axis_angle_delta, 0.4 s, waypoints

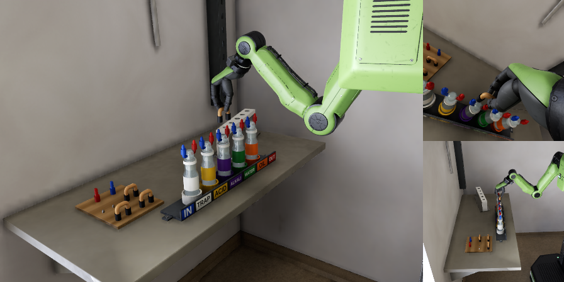R 546 -221 1049, 0 0 -100, 97 -25 0, 7, tips 14 35 124, 23 57 125, 5 57 125, -10 43 55. Base. Camera -49 779 1344, 51 -79 -33, -85 -53 -4

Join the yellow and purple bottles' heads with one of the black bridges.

position: 1.1 4.0 -0.8; rotation: 0.00 0.01 1.00 9.0; gripper: 0.0; thumb: 0.1 1.6 -0.6; index: -0.1 -0.8 -0.3; middle: 0.0 -0.9 -0.4; ring: 0.0 0.0 0.0
base: 0.0 0.0 0.0
